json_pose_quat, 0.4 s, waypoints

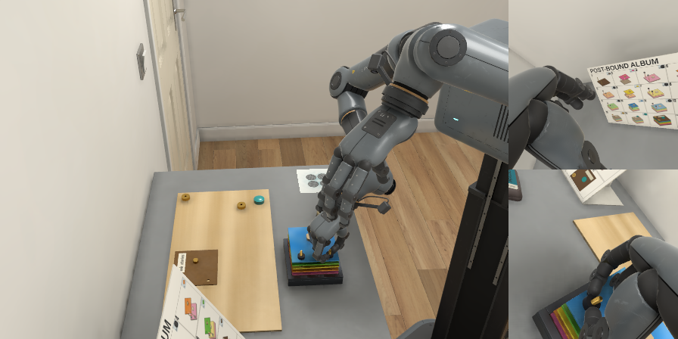R 397 -181 924, -1 2 -100, 99 -11 -1, 5, tips 17 30 107, 25 57 109, 6 45 63, -14 43 57. L 604 60 1367, 0 0 -100, -100 0 0, 96, tips 17 13 122, 29 -106 123, 6 -107 125, -18 -107 121. Base. Camera 1103 476 1858, -49 -66 -58, -79 61 -3
{"right": {"position": [0.397, -0.181, 0.924], "rotation": [0.009, -0.745, -0.667, -0.002], "gripper": 0.005, "thumb": [0.017, 0.030, 0.107], "index": [0.025, 0.057, 0.109], "middle": [0.006, 0.045, 0.063], "ring": [-0.014, 0.043, 0.057]}, "left": {"position": [0.604, 0.060, 1.367], "rotation": [0.000, 0.707, -0.707, 0.000], "gripper": 0.096, "thumb": [0.017, 0.013, 0.122], "index": [0.029, -0.106, 0.123], "middle": [0.006, -0.107, 0.125], "ring": [-0.018, -0.107, 0.121]}, "base": [0.000, 0.000, 0.000]}

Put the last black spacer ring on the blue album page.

{"right": {"gripper": 0.008, "thumb": [0.017, 0.027, 0.108], "index": [0.025, 0.060, 0.109], "ring": [-0.013, 0.043, 0.057]}, "left": {"position": [0.604, 0.059, 1.367]}, "base": [0.000, 0.000, -0.001]}
